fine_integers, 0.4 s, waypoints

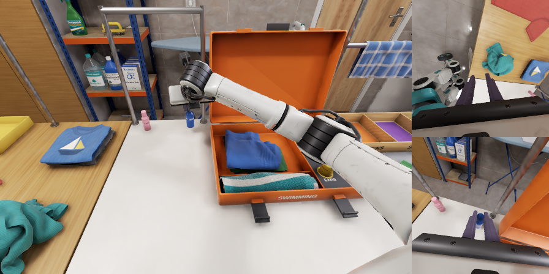R 711 -222 916, 69 -15 -71, -21 -98 0, 19. L 353 355 1021, 14 -26 -96, 99 2 14, 31. Base. Head -24 40. Camera 148 -35 1271, 70 -31 -64, -41 -91 0
71146,-22173,91621,28134,-3021,11691,1887,35334,35540,102141,20136,20213,-1228,3115,0,0,0,-4204,6986

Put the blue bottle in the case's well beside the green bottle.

63546,-23341,97010,28131,-3024,11678,1489,35316,35541,102149,20135,20213,-1221,3115,0,-4,-4,-4197,6986
